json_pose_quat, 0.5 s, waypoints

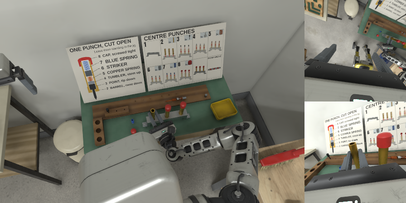R 493 -138 113, 99 14 -3, 14 -99 0, 20. L 472 254 540, 0 0 -100, 0 -100 0, 110. Base. Camera 102 -10 1024, 44 -14 -89, -31 -95 0
{"right": {"position": [0.493, -0.138, 0.113], "rotation": [0.048, -0.718, -0.048, -0.693], "gripper": 0.020}, "left": {"position": [0.472, 0.254, 0.540], "rotation": [0.000, 1.000, 0.000, 0.000], "gripper": 0.110}, "base": [0.000, 0.000, 0.000]}

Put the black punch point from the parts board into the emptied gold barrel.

{"right": {"position": [0.477, -0.141, 0.116], "rotation": [0.048, -0.717, -0.048, -0.693], "gripper": 0.034}}
